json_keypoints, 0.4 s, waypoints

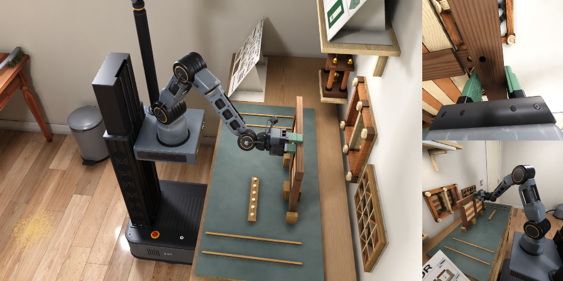R 604 -227 281, 100 0 0, 0 0 100, 44. Base. Camera 459 -1241 1322, -12 69 -72, 99 14 -3
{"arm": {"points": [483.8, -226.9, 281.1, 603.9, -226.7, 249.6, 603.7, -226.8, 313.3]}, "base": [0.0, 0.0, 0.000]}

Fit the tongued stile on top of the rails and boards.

{"arm": {"points": [484.0, -226.1, 279.6, 604.1, -226.0, 242.9, 604.0, -225.9, 316.6]}}
